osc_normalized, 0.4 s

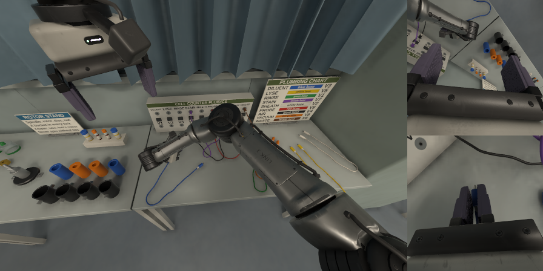R 613 -226 66, 24 -83 -50, -96 -27 0, 11. L 471 -76 477, 0 0 -100, 0 100 0, 94. Base. Camera 220 -51 605, 51 -44 -74, -65 -76 0

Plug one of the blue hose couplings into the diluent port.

[0.382, 0.058, 0.230, -0.007, -0.004, 0.414, 1.00, 0.000, 0.000, 0.000, 0.000, 0.000, 0.000, -1.00, 0.000, 0.000, 0.000]
